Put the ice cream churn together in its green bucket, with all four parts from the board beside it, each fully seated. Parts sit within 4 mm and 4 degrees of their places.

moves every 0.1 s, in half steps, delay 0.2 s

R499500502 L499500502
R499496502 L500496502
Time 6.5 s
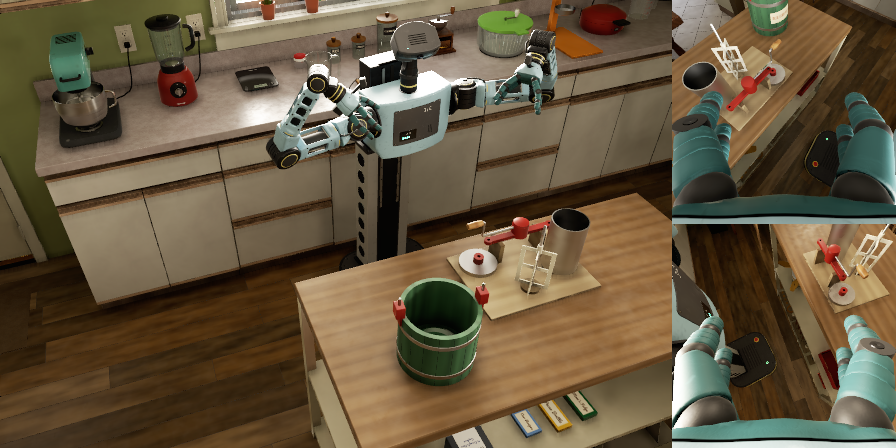C541 R521741654575567502500502400112t519434631i519566631m481566631r481434631e447773662 L636738670460564434415501553112t519566631i519434631m481434631r481566631e678764746

R500490502e500490500 L500490502e500490500
R500480502e500480500 L500480502e500480500
R501468504e500470500 L499468504e500470502
R499458504e500458500 L499458504e500460500
R499448504e499448502 L499448504e499452496
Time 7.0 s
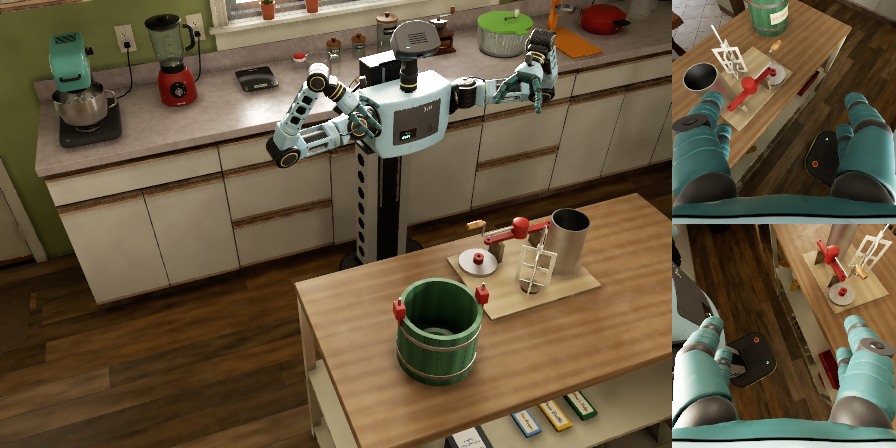C541 R521740654575567502500502400112t519434631i519566631m481566631r481434631e447771663 L636736669460564434415501553112t519566631i519434631m481434631r481566631e678763746

R499440502e497440505 L499440502e498446492
R500444502e499442502 L500444502e499448494
R500448502e500448500 L500448502e500450498
R500450502e500452500 L500450502e500452500
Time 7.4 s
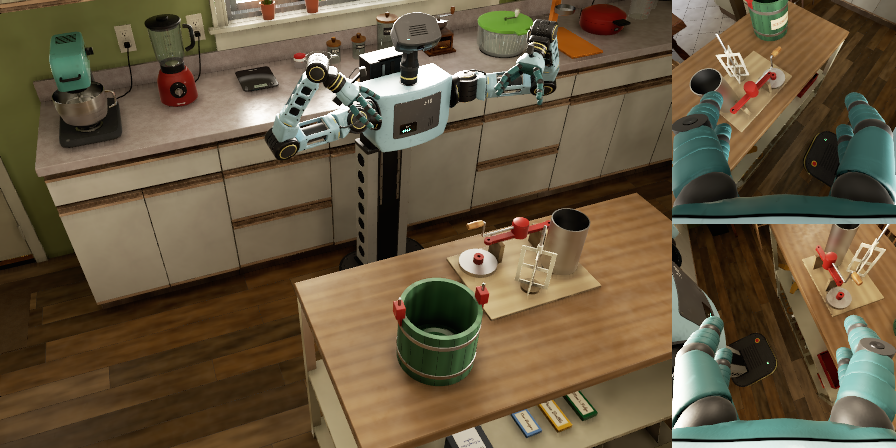C541 R521732654574567501500502400112t519434631i519566631m481566631r481434631e447763663 L636728670460564434415501553112t519566631i519434631m481434631r481566631e678755746

R499452502e500452500 L499452502e500452500
R499450502e500450500 L499450502e500452498
R499450504e500452500 L499450502e500452500
R501452504e500452500 L500450502e500452500
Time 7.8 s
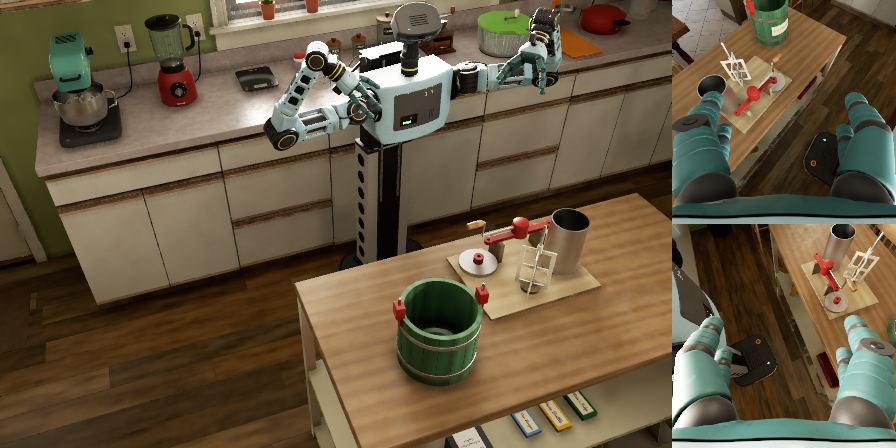C541 R521723654575567502500502400112t519434631i519566631m481566631r481434631e447754663 L636719669460564434415501553112t519566631i519434631m481434631r481566631e678747745

R501452504e500452500 L501452504e500454500
R500452502e500452500 L501452504e500454500
R499452502e500452500 L499452502e500454498
R499456502e500456500 L499454502e500456500
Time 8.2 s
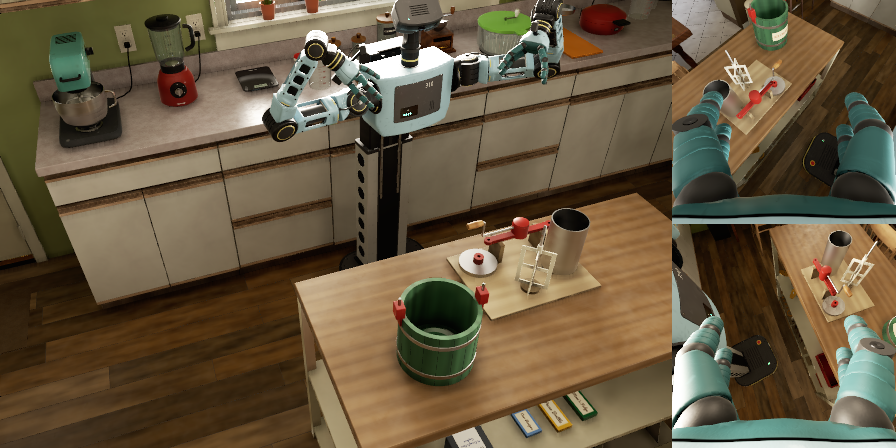C541 R521715654574567502500502400112t519434631i519566631m481566631r481434631e447746663 L636711669460564434415501553112t519566631i519434631m481434631r481566631e678738745

R499458502e500460500 L499458502e500458500
R499458502e500458500 L499458502e500460500
R501458504e500458500 L501460504e500460500
R501460504e500460500 L501460504e500460500
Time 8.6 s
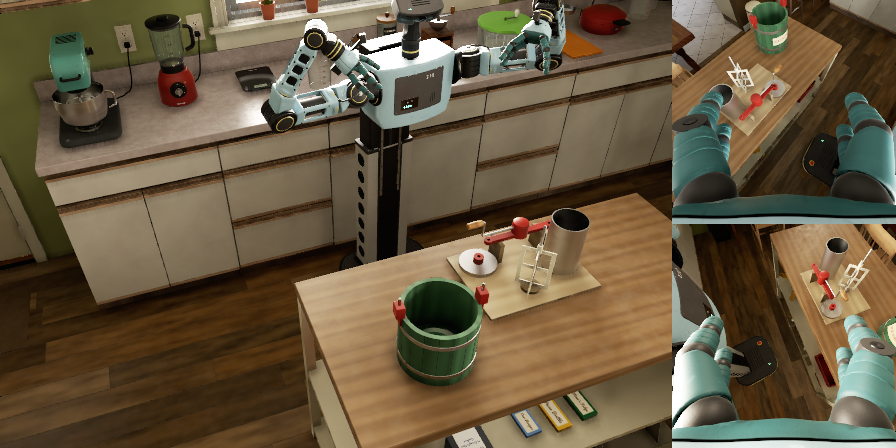C541 R521707654575567502500502400112t519434631i519566631m481566631r481434631e447738663 L636703669460564434415501553112t519566631i519434631m481434631r481566631e678730745

R501458504e500458500 L501458504e500460500
R499460502e500460500 L499460502e500460500
R499458502e500460500 L499458502e500460498
R499462502e500462498 L499460502e500462500
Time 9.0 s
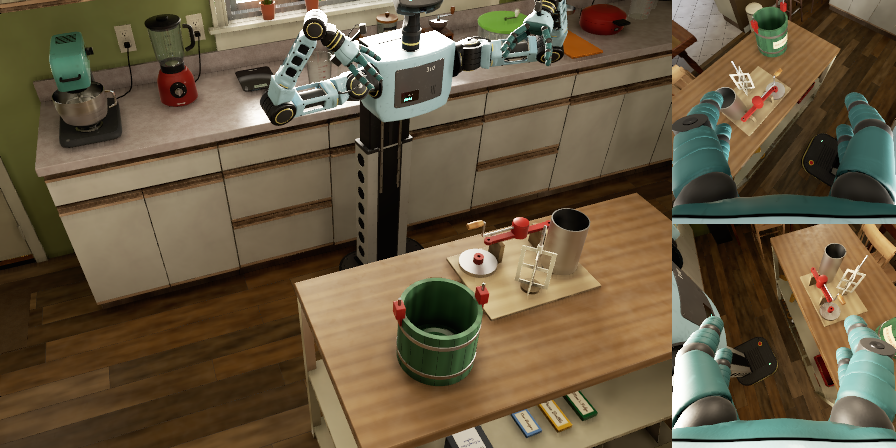C541 R522700654575567502500502400112t519434631i519566631m481566631r481434631e447731663 L636696670460564434415501553112t519566631i519434631m481434631r481566631e678724745

R499460502e500462500 L499460502e501460498
R501452504e500454500 L499454502e500454500
R501450504e500452500 L501452504e500452500
R499452504e500454500 L501452504e500454502
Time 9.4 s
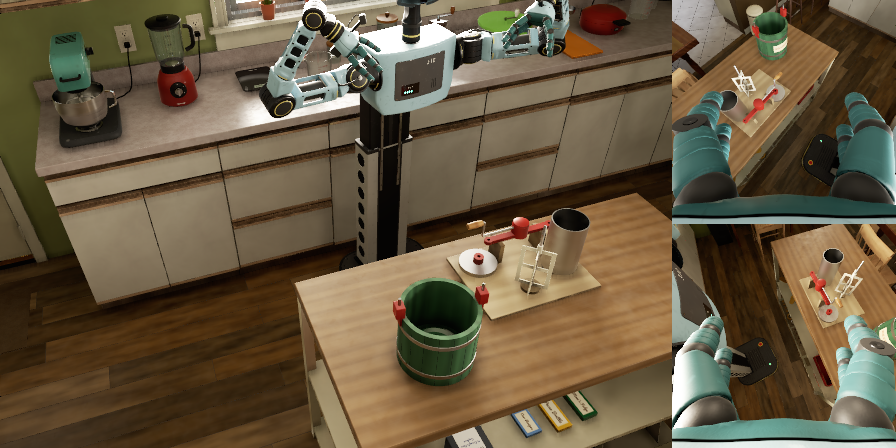C541 R521694654575567502500502400112t519434631i519566631m481566631r481434631e447724663 L636690669460564434415501553112t519566631i519434631m481434631r481566631e678717745

R499454502e500456500 L501454504e500456500
R499456502e500456500 L499456502e500456500
R500456502e500456500 L499456502e500458500
R500462502e501462498 L499460502e500460502
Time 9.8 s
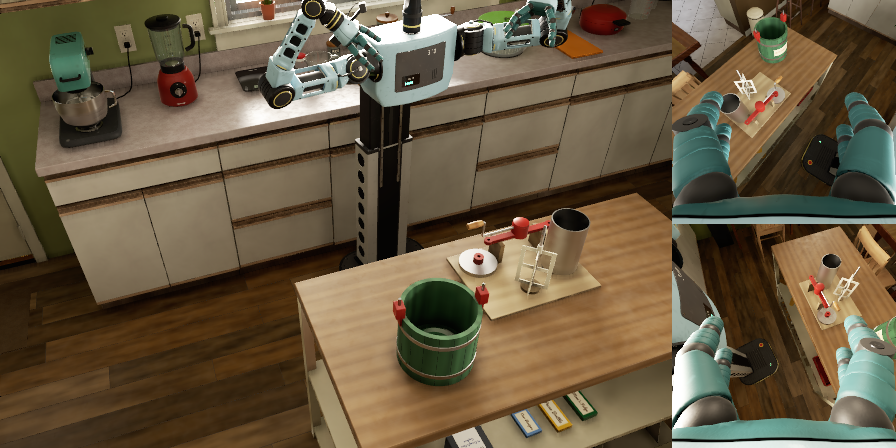C541 R521685654575567502500502400112t519434631i519566631m481566631r481434631e447716663 L636681670460564434415501553112t519566631i519434631m481434631r481566631e678709745

R501468504e503472495 L499468504e503464505
R499480504 L501480504e502474510
L501490504e502486508
Le500496500
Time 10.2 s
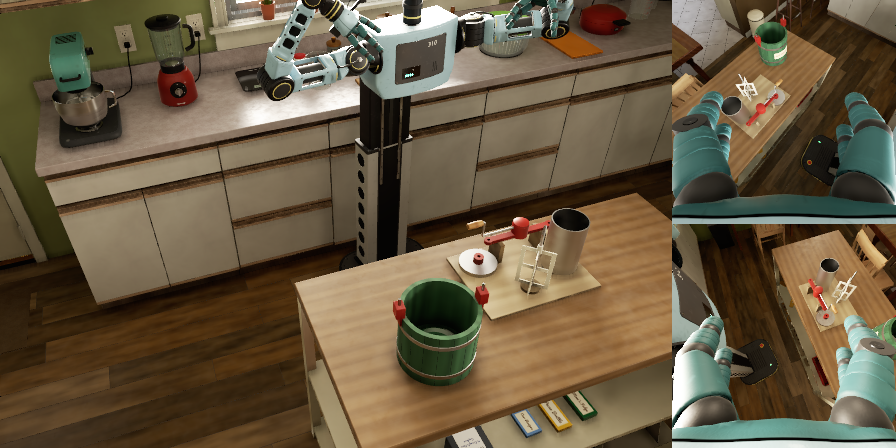C541 R521679654575567502500502400112t519434631i519566631m481566631r481434631e447709663 L636675669460564434415501553112t519566631i519434631m481434631r481566631e678702746

hold
hold
hold
hold
